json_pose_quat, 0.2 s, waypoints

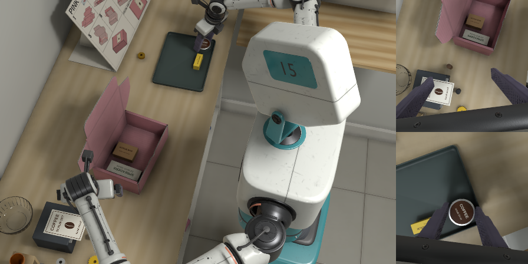R 445 -599 849, 22 -9 -97, -40 -92 -1, 58. L 526 175 1019, 15 -34 -93, -91 -41 0, 128. Base. Camera 83 718 2399, 14 -51 -85, -95 -30 2
{"right": {"position": [0.445, -0.599, 0.849], "rotation": [0.021, 0.971, -0.205, 0.120], "gripper": 0.058}, "left": {"position": [0.526, 0.175, 1.019], "rotation": [0.103, 0.825, -0.532, 0.159], "gripper": 0.128}, "base": [0.000, 0.000, 0.000]}

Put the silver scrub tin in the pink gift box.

{"right": {"gripper": 0.054}}
